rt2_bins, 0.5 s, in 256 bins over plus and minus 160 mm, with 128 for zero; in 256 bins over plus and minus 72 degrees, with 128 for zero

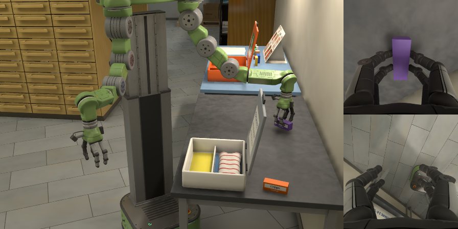R 453 -465 140, 8 2 -100, -97 -21 -9, 80, tips 18 -48 146, 18 48 146, -18 48 146, -18 -48 146. L 409 601 56, 0 1 -100, -17 99 1, 30, tips 18 24 146, 18 -23 146, -18 -23 146, -18 24 146. Base. Camera 1843 -751 939, -83 39 -40, 43 90 -3

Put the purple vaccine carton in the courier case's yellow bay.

0 128 128 128 128 128 128 93 128 128 128 128 128 128 128 128 128 128 128 128 124 84 189 128 128 121 224 128 128 128 128 128 128 128 128 128 128 128 128 128 128 128
